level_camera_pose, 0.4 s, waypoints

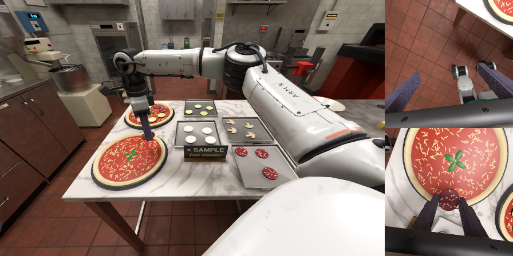R -173 342 406, 1 100 -1, -38 1 93, 44. L -350 237 22, 0 100 0, 80 0 61, 128. Base. Head -37 38. Camera 447, 0 61 79, 100 0 0
R457585351501600499462501593044 L412559256500600500580500561128 B500500500 E500500

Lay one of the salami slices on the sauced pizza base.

R455596352500600500462500593043 L413559256
